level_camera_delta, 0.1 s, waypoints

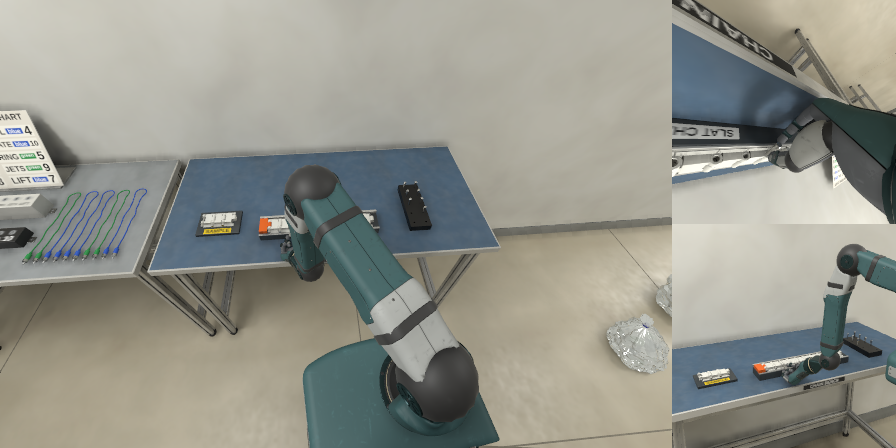R -163 813 574, -15 6 99, -63 76 -14, 7, tips 15 31 124, 15 62 126, 7 43 72. Base. Camera 1713, 0 79 61, 100 0 0

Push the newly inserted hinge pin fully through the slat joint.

R502500486500500501499t500500500i500500500m500501503 B500500500
